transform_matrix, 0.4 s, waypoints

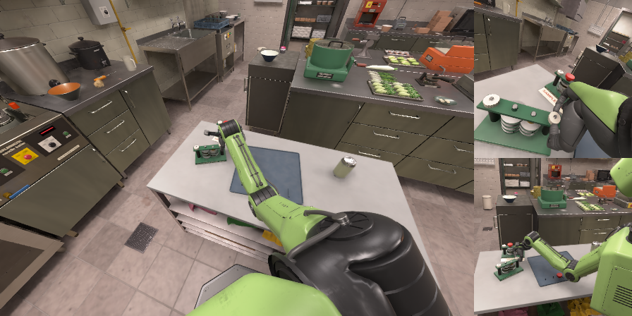R 662 -239 74, 11 19 -98, 86 -51 0, 13, tips 12 28 107, 18 66 109, 7 45 63, -10 43 56. Head -28 49. Camera 119 -37 633, 58 -31 -75, -48 -88 0
matrix: 0.501 0.858 0.113 0.662 0.837 -0.514 0.186 -0.239 0.218 0.002 -0.976 0.074; gripper: 0.013; thumb: 0.012 0.028 0.107; index: 0.018 0.066 0.109; middle: 0.007 0.045 0.063; ring: -0.010 0.043 0.056
head: -0.495 0.847

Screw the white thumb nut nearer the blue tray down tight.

matrix: 0.503 0.857 0.114 0.661 0.837 -0.516 0.183 -0.240 0.216 0.003 -0.976 0.074; gripper: 0.020; thumb: 0.015 0.022 0.107; index: 0.017 0.071 0.108; middle: 0.007 0.043 0.071; ring: -0.010 0.042 0.063
